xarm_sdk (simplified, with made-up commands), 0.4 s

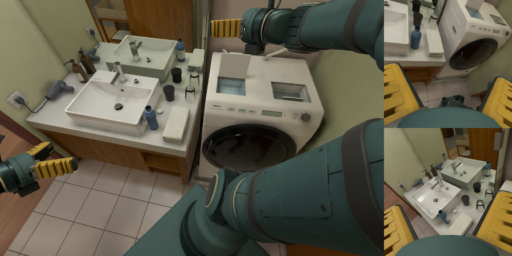R 338 -446 1248, 95 -9 -30, -14 -98 -14, 87. L 440 47 1055, 14 -88 -45, -93 -27 25, 87. Camera 62 -50 1466, 41 -40 -82, -69 -72 0
right.set_servo_cartesian([338.1, -446.2, 1248.0, -155.9, -70.5, -31.0])
right.set_gripper_position(848)
left.set_servo_cartesian([440.1, 47.2, 1054.6, 150.4, -59.0, -47.6])
left.set_gripper_position(848)

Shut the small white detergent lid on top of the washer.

right.set_servo_cartesian([338.2, -446.1, 1209.9, -155.9, -70.5, -31.1])
left.set_servo_cartesian([440.1, 47.2, 1016.3, 150.3, -59.0, -47.6])
